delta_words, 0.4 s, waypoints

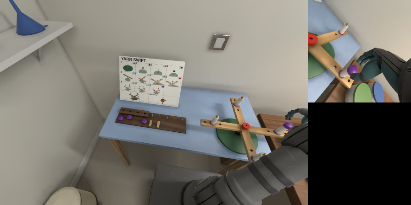R 630 494 298, 3 100 1, 12 -1 99, 37, tips 12 14 105, 18 63 105, 3 64 106. Base. Camera 682, 0 76 65, 100 0 0

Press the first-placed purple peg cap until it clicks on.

R up 5 tipaway 0 close 4t500504500i500498500m500496500 B500500500
